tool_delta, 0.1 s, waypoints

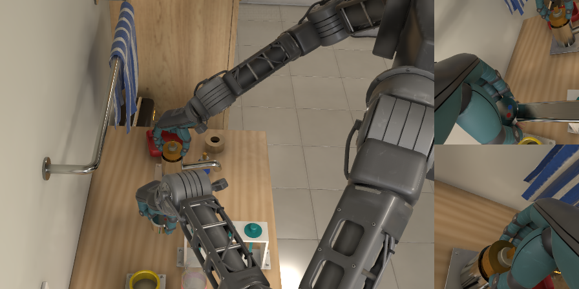R -60 1041 1092, 0 100 0, -93 0 37, 43, tips 16 17 125, 24 75 126, 6 75 125, -10 41 58. L -66 949 774, 0 100 0, 62 0 -78, 36, tips 15 -20 124, 23 -71 125, 7 -71 126, -10 -43 56. Base. Camera 1155, 4 68 73, 100 -5 0

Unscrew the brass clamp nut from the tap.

R499500501500500468486t500523496i498487498m500490497r500500500 L500500500500499499485t504466489i498520493m499517494r500501500 B500500500
